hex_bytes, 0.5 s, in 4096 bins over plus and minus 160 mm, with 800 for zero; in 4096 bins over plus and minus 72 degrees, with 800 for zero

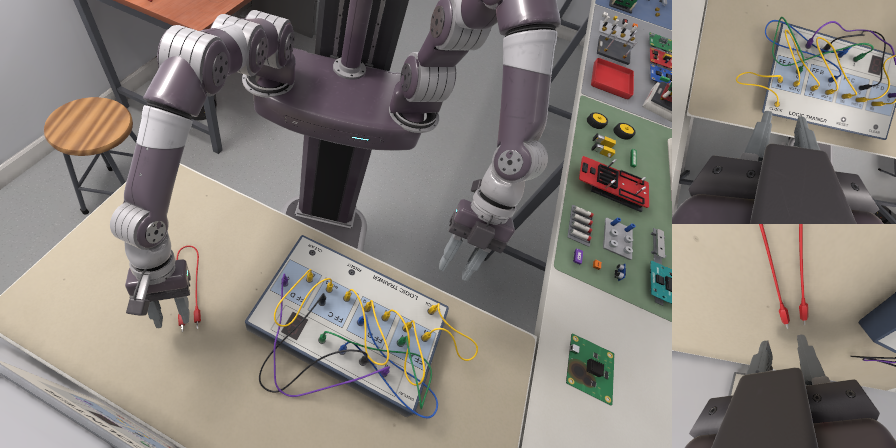R -225 742 253, 8 94 -32, 97 0 23, 38. L 302 602 323, -16 91 -38, -92 0 39, 35. Base. Camera 806, 10 83 55, 99 -12 0

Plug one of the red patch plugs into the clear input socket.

80F8729B47ED7FA7C3CC6800800800800800800A19800800800
